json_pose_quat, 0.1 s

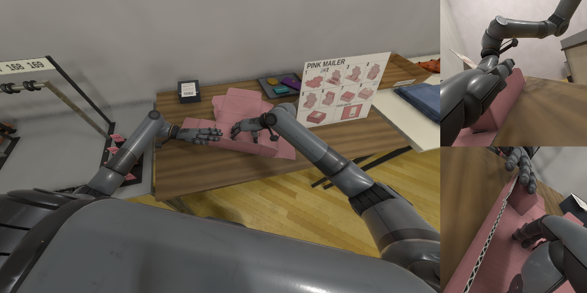R 534 -20 796, 1 4 -100, 14 99 4, 96, tips 17 -12 122, 29 106 123, 6 106 125, -18 107 121. L 437 153 797, -20 -64 -75, -31 76 -57, 27, tips 58 -103 74, 33 -139 101, 6 -154 101, -22 -145 95. Base. Head 12 58. Camera 111 13 1370, 52 11 -85, 20 -98 0
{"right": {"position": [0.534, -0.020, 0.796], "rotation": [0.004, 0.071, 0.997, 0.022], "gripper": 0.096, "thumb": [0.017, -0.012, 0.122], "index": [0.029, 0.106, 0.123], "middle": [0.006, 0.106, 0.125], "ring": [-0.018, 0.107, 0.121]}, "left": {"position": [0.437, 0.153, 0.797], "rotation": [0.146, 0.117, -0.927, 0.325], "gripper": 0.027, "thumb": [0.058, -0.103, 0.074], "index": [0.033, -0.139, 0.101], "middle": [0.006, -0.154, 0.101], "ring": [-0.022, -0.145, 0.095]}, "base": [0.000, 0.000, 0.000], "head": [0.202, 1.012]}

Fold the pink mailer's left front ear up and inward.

{"right": {"position": [0.531, -0.019, 0.774], "rotation": [-0.007, 0.065, 0.997, 0.031], "gripper": 0.086, "thumb": [0.018, 0.011, 0.126], "index": [0.029, 0.106, 0.124], "middle": [0.006, 0.099, 0.126]}, "left": {"position": [0.462, 0.165, 0.827], "rotation": [0.167, 0.137, -0.925, 0.314], "gripper": 0.026, "index": [0.033, -0.141, 0.097], "middle": [0.006, -0.152, 0.102], "ring": [-0.021, -0.141, 0.101]}}
